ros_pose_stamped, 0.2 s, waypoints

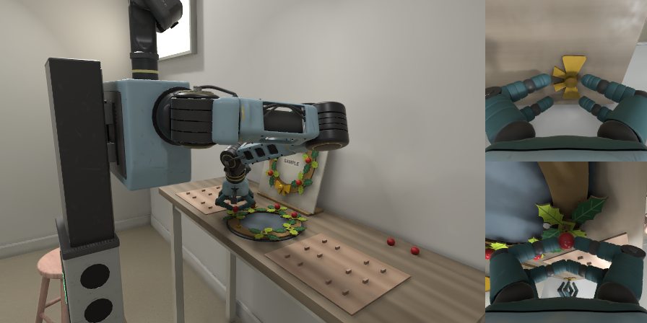R 345 41 27, 25 35 -90, -81 59 0, 12, tips 19 -14 107, 19 15 108, -19 5 106, -19 -5 107. L 592 398 12, 1 -1 -100, 3 100 -1, 36, tips 19 26 110, 19 -26 111, -19 -26 110, -19 26 111. Base. Camera -178 -749 397, 56 80 -22, 82 -57 1
right_pose: {position: {x: 0.3449, y: 0.0406, z: 0.0266}, orientation: {x: -0.442, y: 0.869, z: 0.101, w: 0.197}}
right_gripper: {position: 0.0123}
right_thumb: {thumb_x: 0.0186, thumb_y: -0.0139, thumb_z: 0.1074}
right_index: {index_x: 0.0186, index_y: 0.0146, index_z: 0.1077}
right_middle: {middle_x: -0.0186, middle_y: 0.0048, middle_z: 0.1064}
right_ring: {ring_x: -0.0186, ring_y: -0.0049, ring_z: 0.1067}
left_pose: {position: {x: 0.5919, y: 0.3984, z: 0.0116}, orientation: {x: 0.017, y: 1.000, z: -0.003, w: 0.003}}
left_gripper: {position: 0.0362}
left_thumb: {thumb_x: 0.0186, thumb_y: 0.0260, thumb_z: 0.1103}
left_index: {index_x: 0.0186, index_y: -0.0264, index_z: 0.1107}
left_middle: {middle_x: -0.0186, middle_y: -0.0260, middle_z: 0.1105}
left_ring: {ring_x: -0.0186, ring_y: 0.0265, ring_z: 0.1108}
base: {forward: 0.0000, left: 0.0000, turn_left: 0.000}

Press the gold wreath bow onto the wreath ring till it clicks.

right_pose: {position: {x: 0.3444, y: 0.0390, z: 0.0262}, orientation: {x: -0.442, y: 0.869, z: 0.101, w: 0.197}}
right_gripper: {position: 0.0000}
right_thumb: {thumb_x: 0.0186, thumb_y: -0.0031, thumb_z: 0.0990}
right_index: {index_x: 0.0186, index_y: -0.0019, index_z: 0.0942}
right_middle: {middle_x: -0.0186, middle_y: -0.0090, middle_z: 0.0939}
right_ring: {ring_x: -0.0186, ring_y: 0.0089, ring_z: 0.0941}
left_pose: {position: {x: 0.5919, y: 0.3983, z: 0.0116}, orientation: {x: 0.017, y: 1.000, z: -0.002, w: 0.003}}
left_gripper: {position: 0.0363}
left_thumb: {thumb_x: 0.0186, thumb_y: 0.0261, thumb_z: 0.1104}
left_index: {index_x: 0.0186, index_y: -0.0260, index_z: 0.1102}
left_middle: {middle_x: -0.0186, middle_y: -0.0263, middle_z: 0.1106}
left_ring: {ring_x: -0.0186, ring_y: 0.0268, ring_z: 0.1101}
base: {forward: 0.0000, left: 0.0001, turn_left: 0.000}
